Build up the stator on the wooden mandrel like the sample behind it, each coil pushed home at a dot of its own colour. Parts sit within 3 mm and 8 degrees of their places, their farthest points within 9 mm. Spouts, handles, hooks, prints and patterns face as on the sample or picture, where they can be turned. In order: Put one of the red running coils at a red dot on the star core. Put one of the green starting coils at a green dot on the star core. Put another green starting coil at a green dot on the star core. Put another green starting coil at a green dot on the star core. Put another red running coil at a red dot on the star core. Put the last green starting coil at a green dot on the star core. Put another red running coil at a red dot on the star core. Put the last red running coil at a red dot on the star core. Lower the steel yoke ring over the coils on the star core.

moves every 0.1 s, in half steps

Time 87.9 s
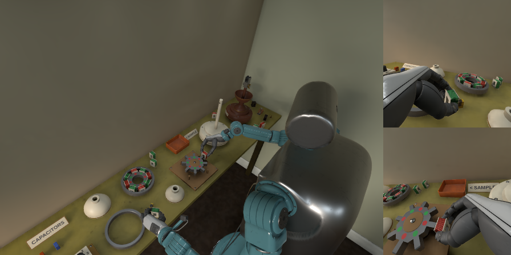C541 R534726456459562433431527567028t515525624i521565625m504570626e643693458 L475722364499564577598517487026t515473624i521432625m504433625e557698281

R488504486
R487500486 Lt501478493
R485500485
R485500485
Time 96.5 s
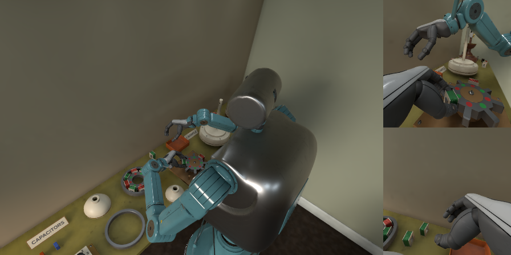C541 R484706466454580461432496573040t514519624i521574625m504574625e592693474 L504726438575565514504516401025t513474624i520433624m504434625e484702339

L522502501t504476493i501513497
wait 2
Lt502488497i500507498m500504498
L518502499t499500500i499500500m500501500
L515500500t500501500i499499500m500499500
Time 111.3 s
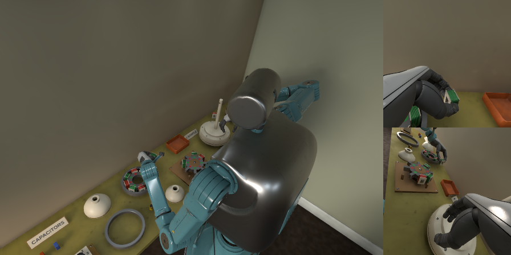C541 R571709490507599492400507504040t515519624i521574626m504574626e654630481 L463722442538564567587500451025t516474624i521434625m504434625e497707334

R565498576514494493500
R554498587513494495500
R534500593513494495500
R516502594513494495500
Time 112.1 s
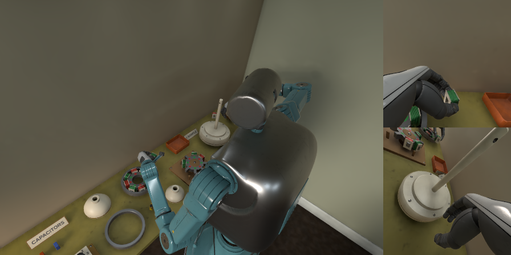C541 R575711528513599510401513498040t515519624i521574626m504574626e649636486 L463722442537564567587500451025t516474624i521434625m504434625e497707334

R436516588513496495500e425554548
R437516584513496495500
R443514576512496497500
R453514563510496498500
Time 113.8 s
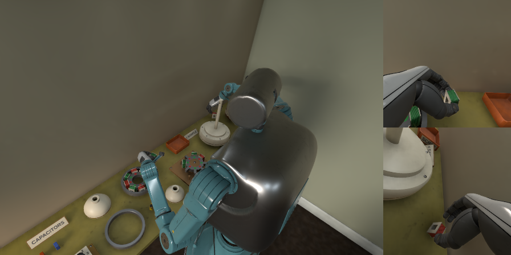C541 R557727557516596521402517496040t515519624i521574626m504574626e617656498 L463722442537564567587500451025t516474624i521434625m504434625e497707334

R503542514
R504534511
R504526506
R503518503
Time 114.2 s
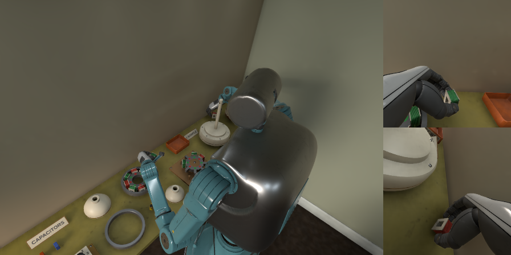C541 R558734558516596521402517497040t515519624i521574626m504574626e613660497 L463722442537564567587500451025t516474624i521434625m504434625e497707334

R503508503
hold
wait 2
Rt500505500i500494500m500494500
hold
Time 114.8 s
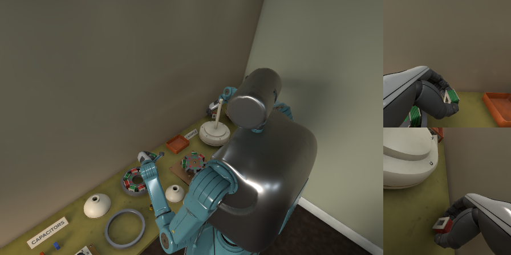C541 R558734559516596521402517497039t515520624i521573626m504574626e612660497 L463722442537564567587500451025t516474624i521434625m504434625e497707334

Ri500494500m500494500
Rt500504500i500493499m500494499
Rt500499500i500493499m500494499
Rt500501500i500498500m500499500
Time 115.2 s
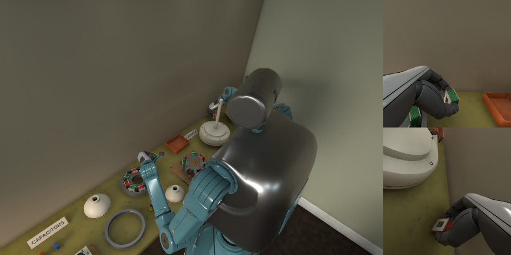C541 R558734559516596521402517497029t515523625i521567626m504567626e612660497 L463722442537564567587500451025t516474624i521434625m504434625e497707334

Rt501510498i500495499m500498499
Rt502521495i500491497m500497498
Rt502526492i500486495m500493497
Rt502523493
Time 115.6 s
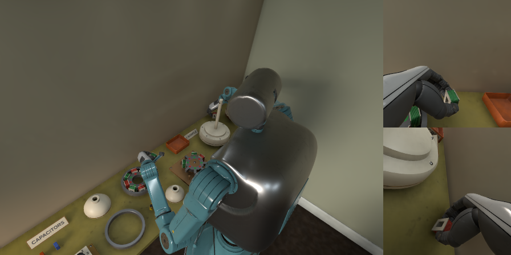C541 R558734559516596521402517497026t516525624i521566625m504567625e612660497 L463722442537564567587500451025t516474624i521434625m504434625e497707334

Rt502523493i499484495m500491497
R500498500
R500490500
R500478500
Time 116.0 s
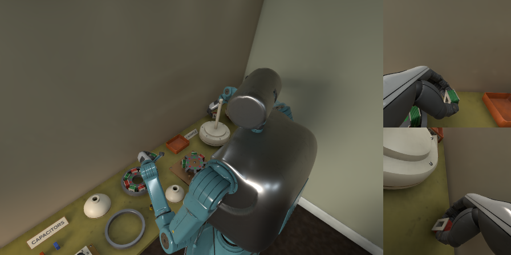C541 R558734559516596521402517497026t515525624i521566625m504566625e612660497 L463722442537564567587500451025t516474624i521434625m504434625e497707334

R499466497e517476505
R499454493501498498500
R495444482499496497500
R489436469497490497500
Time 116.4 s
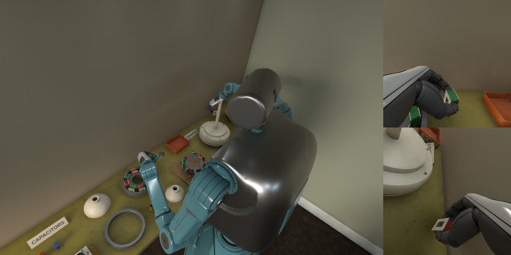C541 R557725557517596522402518495026t515525624i521566625m504566625e617654498 L463722442537564567587500451025t516474624i521434625m504434625e497707334

R483432453495486496500
R477430438492482492500
R467432429491478492500
R459432428491478492500
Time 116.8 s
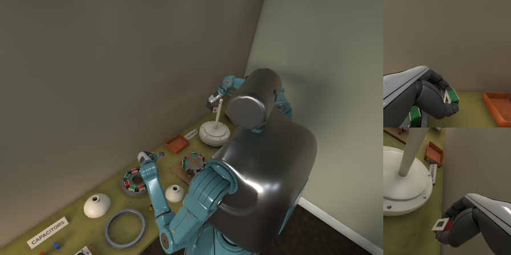C541 R553710545519596520404523482026t515525624i521566625m504566625e621649499 L463722442537564567587500451025t516474624i521434625m504434625e497707334

R450436428491478490500
R441440429491478490500
R433450428491476492500e451486512
R432460425492474494500e448490510
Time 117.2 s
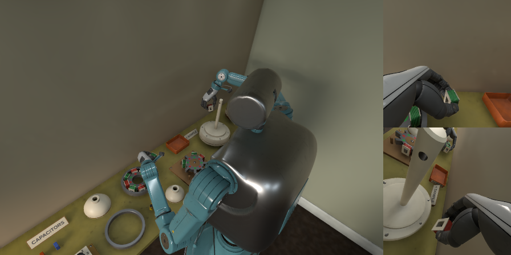C541 R541698529522596518410527465026t515525624i521566625m504566625e614646501 L463722442537564567587500451025t516474624i521434625m504434625e497707334

R434472421494472499500e454496506
R439484415495472502500e462502503
R444498408496472505500e469508502
R451510402497474507500e476514500
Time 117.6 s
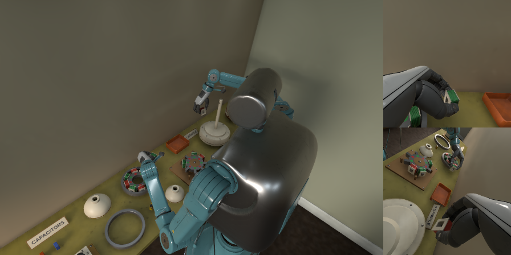C541 R528694511518597519419525447026t515525624i521566625m504566625e606646502 L463722442537564567587500451025t516474624i521434625m504434625e497706334

R455520402499476508500e481518498
R460528402500478509500
R461536405500480509500
R461542405500484509500
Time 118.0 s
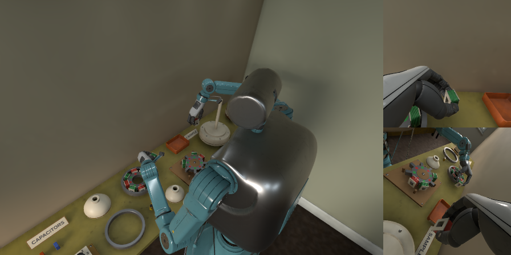C541 R519699491509597521428521434026t515525624i521566625m504566625e601650501 L463722442537564567587500451025t516474624i521434625m504434625e497707334

R461548409502488510500
R460552411503490508500
R461556413503492508500
R460560415503494508500t501523493
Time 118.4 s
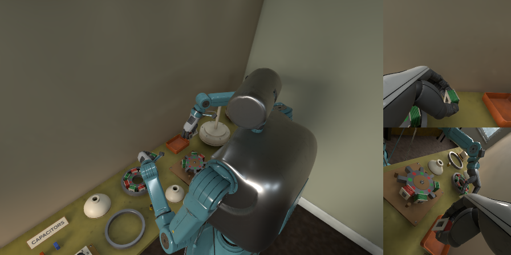C541 R510710472501597524432519429026t515525624i521566625m504566625e592658498 L463722442537564567587500451025t516474624i521434625m504434625e497707334

R464558421504496506500e454534480
R468552434502498505500
R474540449502498505500
R483530464
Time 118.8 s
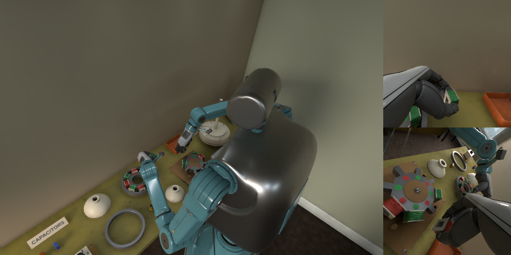C541 R503721457497597526433518428026t515525624i521566625m504567625e583665494 L463722442537564567587500451025t516474624i521434625m504434625e497707334

R489518480
R495508491502500501500
hold
hold
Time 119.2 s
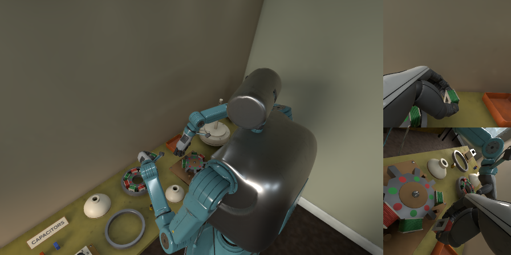C541 R502724454497596527433518428026t515525624i521566625m504567625e581667492 L463722442537564567587500451025t516474624i521434625m504434625e497707334

hold
R505506498497500503500
R509512493494502504500
R513512490495502507500
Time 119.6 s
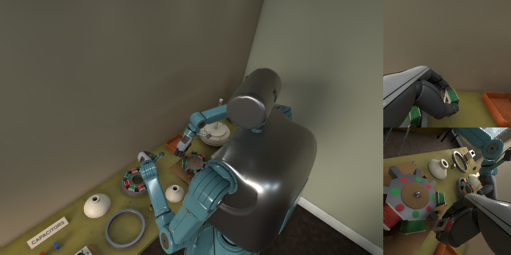C541 R503725454495597525432515428026t515525624i521566625m504567625e583668492 L463722442537564567587500451025t516474624i521434625m504434625e497707334

R514510488496502505500
R514506487
R514502487
R516502483
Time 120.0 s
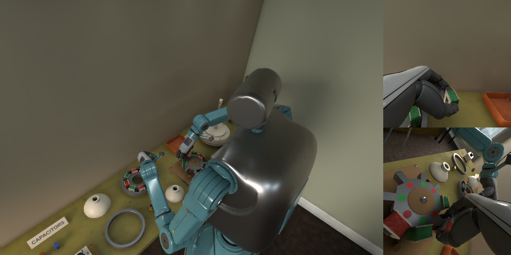C541 R505726451493597523431512428026t515526624i520566625m504567625e586670492 L463722442537564567587500451025t516474624i521434625m504434625e497707334

R519502482
R522502479
R524502475
hold
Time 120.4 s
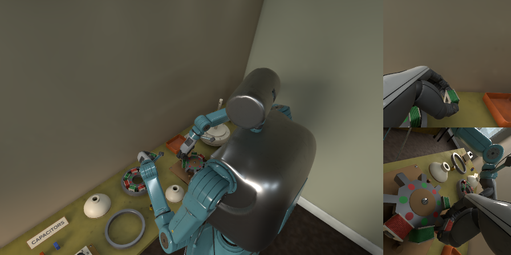C541 R506726451492597524430512430026t513527624i518567626m503568626e588670492 L462722443538564567587499451025t516474624i521434625m504434625e497707334

hold
hold
R522502475
R525502472
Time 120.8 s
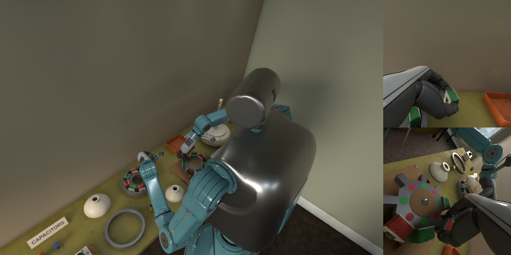C541 R506726451492597524429511430026t513528624i518568626m503569626e588670492 L462722443538564567587499451025t516474624i521434625m504434625e497707334

R526504470
R501498498500500500500
hold
hold
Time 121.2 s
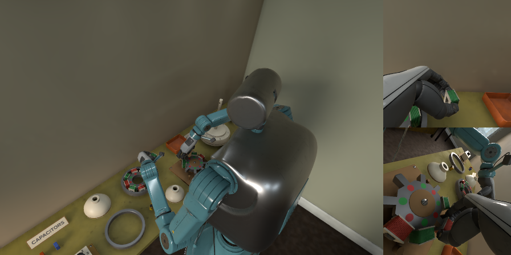C541 R506726451492597523428510431026t514528624i520568626m503568626e589671492 L463722442537564567587500451025t516474624i521434625m504434625e497707334

hold
hold
R508498492
R511500490
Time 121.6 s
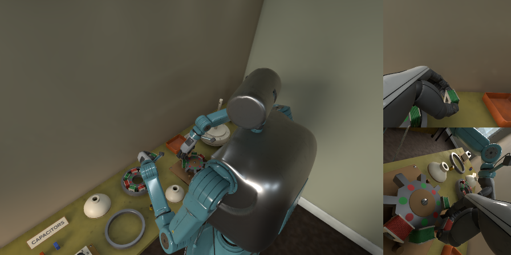C541 R506726451491597523429510431026t515528624i520568626m503568626e589671492 L462722442538564567587500451025t516474624i521434625m504434625e497707334

R515500485502496496500
R520500480502494494500
R522502475
R526502470501494494500
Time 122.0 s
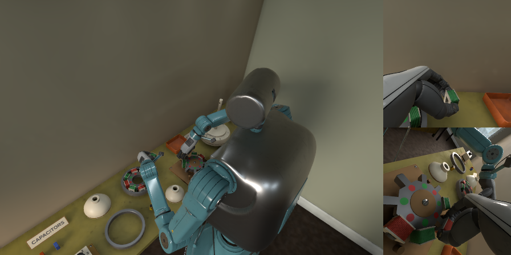C541 R507726451491597525429511431026t514528624i518568626m503569626e589671492 L462722443538564567587499451025t516474624i521434625m504434625e497707334

R530504465
R534504462499492493500
R535504459500490491500
R503498497502500501500
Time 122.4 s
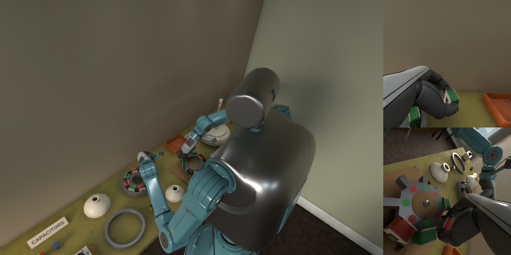C541 R507726450491597524429511431026t513529624i516569626m503569626e589671492 L462722443538564567587499451025t516474624i521434625m504434625e497707334

hold
hold
hold
R508498492
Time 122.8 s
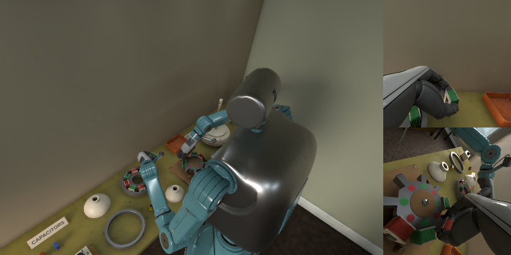C541 R507726451490596524428510432026t515528624i519569626m503569626e590671492 L463722442538564567587500451025t516474624i521434625m504434625e497707334

hold
R511498490502496496500
R513498486
R518500479501496494500
R525500474501494492500
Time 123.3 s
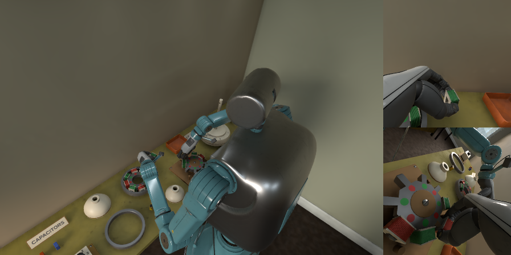C541 R507726451490596525428510432026t514528624i519569626m503569626e590671492 L462722443538564567587500451025t516474624i521434625m504434625e497707334

R529502469
R534502462500492491500
R538504458498490490500
R540504452498488488500
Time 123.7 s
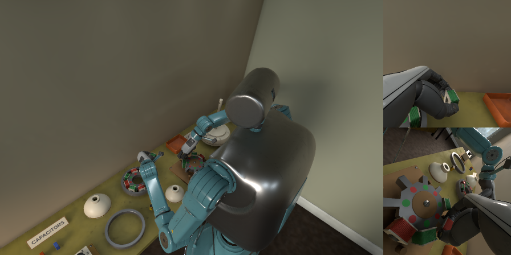C541 R508726450491597525428511431026t513529624i516570627m503570626e590671492 L462722443538564567587499451025t516474624i521434625m504434625e497707334

R504496495500500500500
hold
R507496494
hold
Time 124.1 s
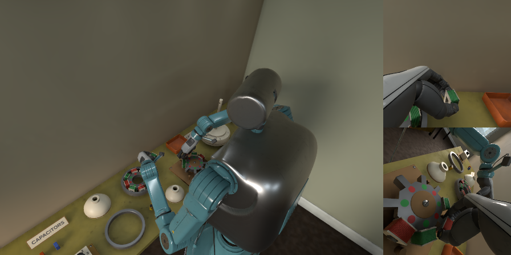C541 R507726451490597524427509433026t514529624i519569627m503570626e591672492 L463722442538564567587500451025t516474624i521434625m504434625e497707334

hold
Rt502514496i501486496m501491498
R508496492t500504499i500496499m500497499
Rt500499500i500501500m500501500
R505498493t500499500i500501500m500501500
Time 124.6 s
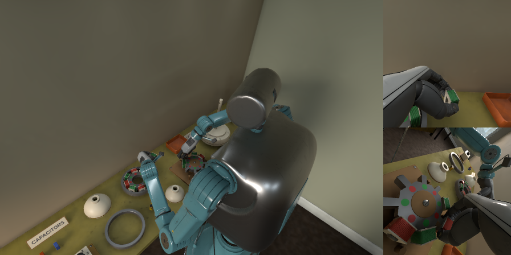C541 R507726451490597524427510432028t514528624i518571627m503572626e590671492 L463722443538564567587500451025t516474624i521434625m504434625e497707334

R498498499t500498500i500501500m500501500
R491498505t500497500i501502500m500501500
R483498514t500496500i500504499m500504499
R475498522i500504499m500503500
